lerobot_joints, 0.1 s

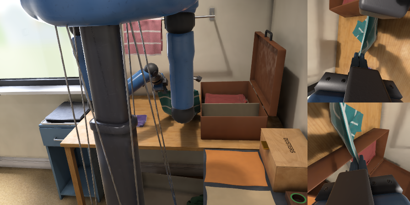R joints -20 -7 121 -21 -77 -79, 505 -142 979, 66 -13 -74, 75 16 64, 6. L joints -39 -4 119 -22 -79 -46, 473 6 979, 66 -6 -75, -75 -16 -64, 6. Torso joints 749. Base. Camera -895 -507 1516, 85 37 -38, 37 -93 -8
{"right_j1.pos": -20.2, "right_j2.pos": -7.1, "right_j3.pos": 121.3, "right_j4.pos": -20.7, "right_j5.pos": -77.4, "right_j6.pos": -78.9, "right_grip.pos": 7, "left_j1.pos": -38.7, "left_j2.pos": -4.1, "left_j3.pos": 118.8, "left_j4.pos": -21.8, "left_j5.pos": -79.4, "left_j6.pos": -46.3, "left_grip.pos": 6, "t1.pos": 748.8, "forward.pos": 0.0, "left.pos": 0.0, "turn_left.pos": 0.0}

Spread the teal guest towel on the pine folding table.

{"right_j1.pos": -20.1, "right_j2.pos": -7.1, "right_j3.pos": 121.3, "right_j4.pos": -20.7, "right_j5.pos": -77.3, "right_j6.pos": -78.9, "right_grip.pos": 6, "left_j1.pos": -38.6, "left_j2.pos": -4.0, "left_j3.pos": 118.7, "left_j4.pos": -21.8, "left_j5.pos": -79.4, "left_j6.pos": -46.3, "left_grip.pos": 0, "t1.pos": 748.8, "forward.pos": 0.0, "left.pos": -0.1, "turn_left.pos": 0.0}
